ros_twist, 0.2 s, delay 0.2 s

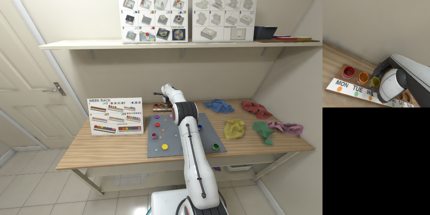R 906 18 51, 0 0 -100, 97 -26 0, 28, tips 21 42 176, 34 91 178, 9 91 177, -15 61 79, -31 60 72. Base. Camera 28 149 736, 77 -7 -63, -9 -100 0

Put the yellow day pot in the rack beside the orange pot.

twist: {linear: {x: -0.001, y: -0.003, z: 0.000}, angular: {x: 0.00, y: 0.00, z: 0.07}}
gripper: {position: 0.032}
thumb: {thumb_x: -0.005, thumb_y: -0.007, thumb_z: 0.000}
index: {index_x: 0.000, index_y: 0.017, index_z: 0.001}
middle: {middle_x: 0.000, middle_y: 0.016, middle_z: 0.001}
ring: {ring_x: 0.000, ring_y: 0.000, ring_z: 0.000}
little: {little_x: 0.000, little_y: 0.000, little_z: 0.000}
cmd_vel: {linear: {x: 0.000, y: 0.000}, angular: {z: 0.00}}
